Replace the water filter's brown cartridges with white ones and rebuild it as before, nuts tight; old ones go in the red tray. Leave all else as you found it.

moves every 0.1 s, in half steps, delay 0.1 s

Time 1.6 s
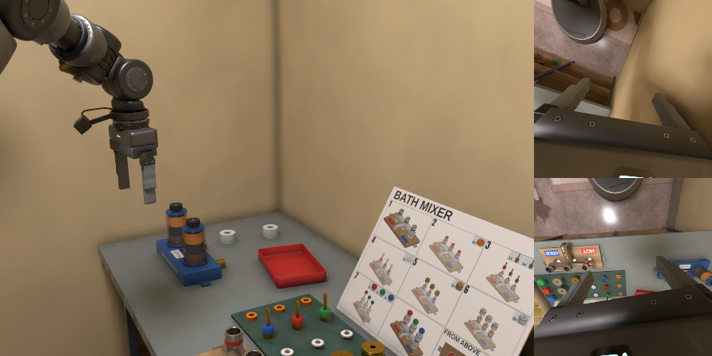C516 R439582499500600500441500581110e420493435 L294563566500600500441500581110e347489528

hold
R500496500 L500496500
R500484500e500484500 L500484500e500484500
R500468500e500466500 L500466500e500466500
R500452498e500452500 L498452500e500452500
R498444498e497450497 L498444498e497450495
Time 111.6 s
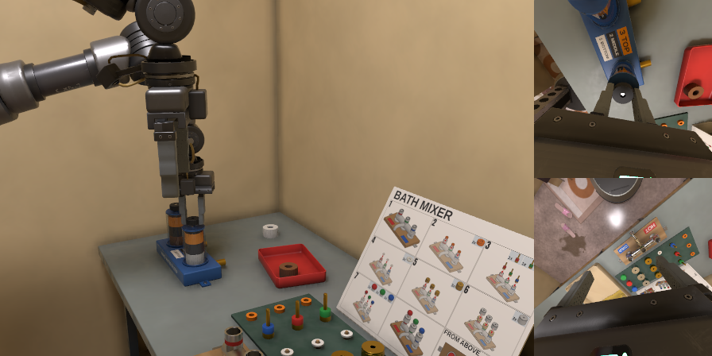C516 R471556428500600500497500600110e419467385 L453624574500600500599500484032e445518524

L500500500500622500500
L498500500500620500500
L498500500500618500500e506526489
L498500500500620502500
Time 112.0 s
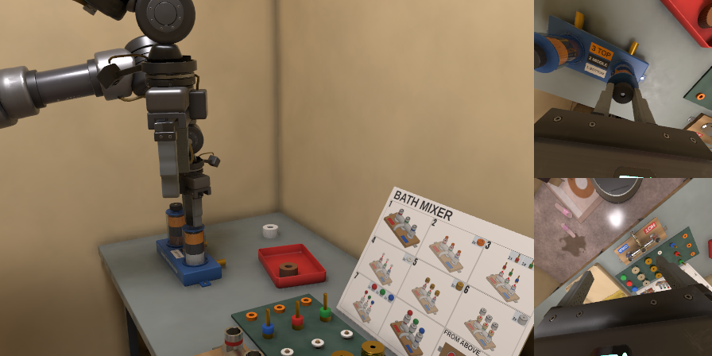C516 R471556428500600500497500600110e419467385 L453624574500600500553500415032e447524521

L498502500500620502500
L498502500500620500500
L498502500500620500500e503522495
L498502500500620502500e500504502
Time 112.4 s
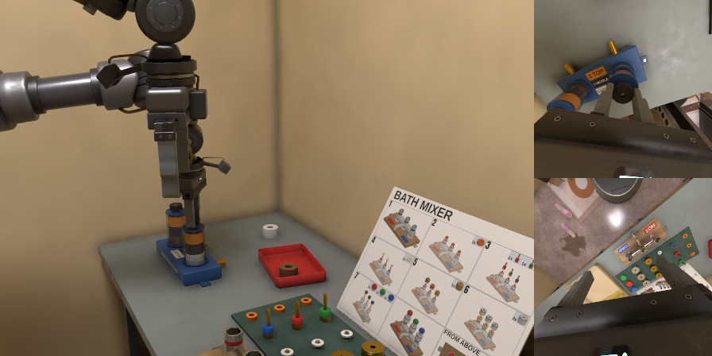C516 R471556428500600500497500600110e419467385 L454624574500600500473500404032e448530518

L500502500500620502500e500500500
L500502500500620500500e500500502
L500502500500620500500
L500502502500620502500e500500502
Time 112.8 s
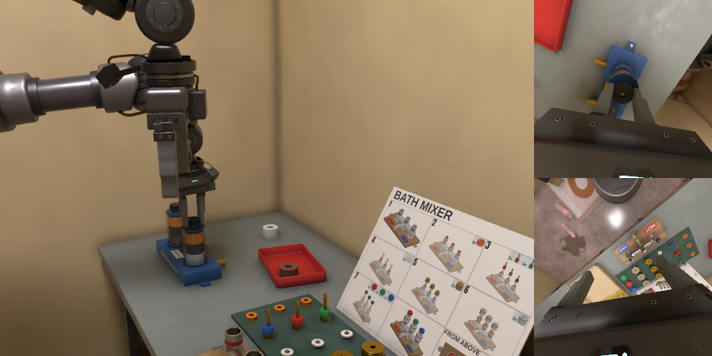C516 R471555428500600500497500600110e419466385 L453624574500600500411500455032e448531518

L500502502500620502500e500502502
L500502502500620500500e499494504
L500502502500620500500e500502500
L500502502500620502500
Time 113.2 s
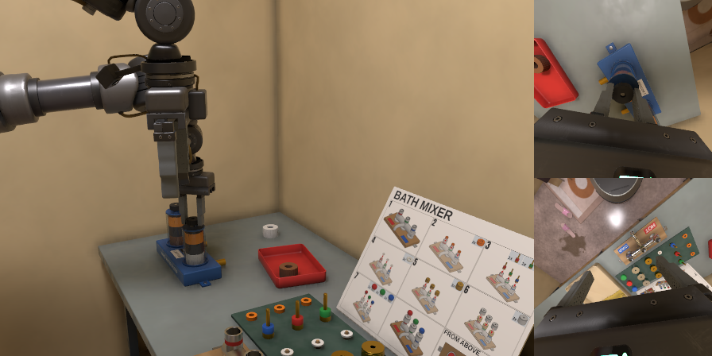C516 R471555427500600500497500600110e419466385 L453624574500600500407500536032e448531518

L500502500500614502500e500512498
L500500500500574500500
L500500500500530500500
L500500500500506500500
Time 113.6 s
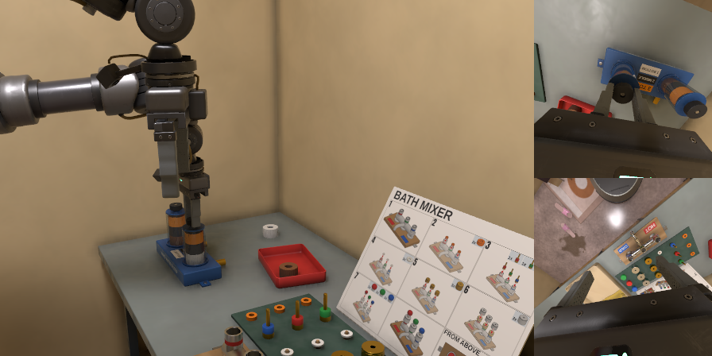C516 R471556428500600500497500600110e419467386 L453624574500600500454500589032e448532518

hold
hold
L500500500500458500510
L500500500500414500500
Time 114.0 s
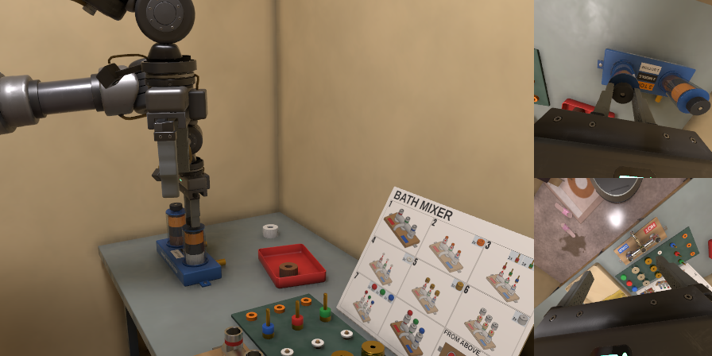C516 R471555428500600500497500600110e419467386 L453624574500600500455500589032e448532518

L500500500500392500500e496472509
L502500502500390500500
L500500500500388500500
L500500500500390500500
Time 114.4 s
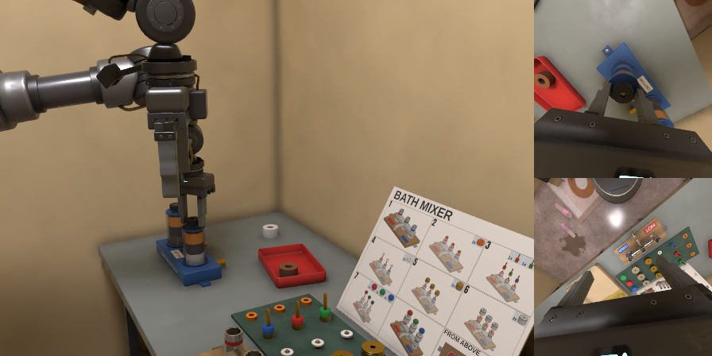C516 R471556428500600500497500600110e419467385 L453625574500600500407500535042e448528519

L498500498500392500500e494470511
L500498500502390500500
L500498500502390500500
L500500500500390500500
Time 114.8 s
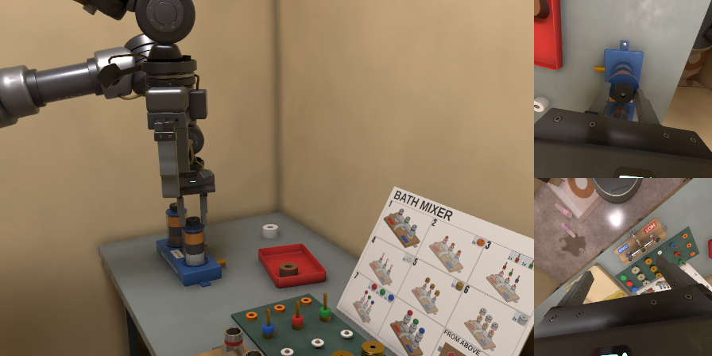C516 R471556428500600500497500600110e419467385 L453625574499600500408499461042e446523522

L500500500500388498500e490472516
L500500500500390498500
L498498500500392500500
L498498500500392500500
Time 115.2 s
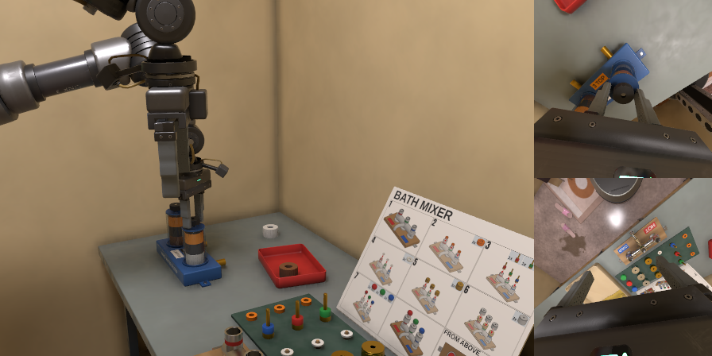C516 R471556428500600500497500600110e419467385 L453625574500600500461500408042e445517525

L500498498500390500500e494488507
L500500498500390500500
L500500500500390500500e500500500
L500500500500390500500
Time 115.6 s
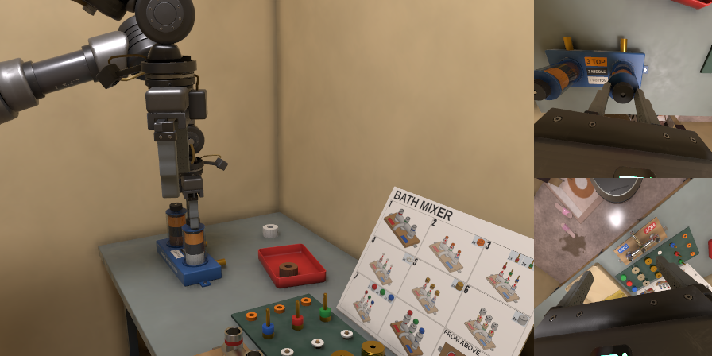C516 R471556428500600500497500600110e419467385 L453625574500600500536500407042e443514527

L500500500502390500500e500500498
L500500500500388500500e503506495
L500500500500390500500
L500500500500390500500e500500500
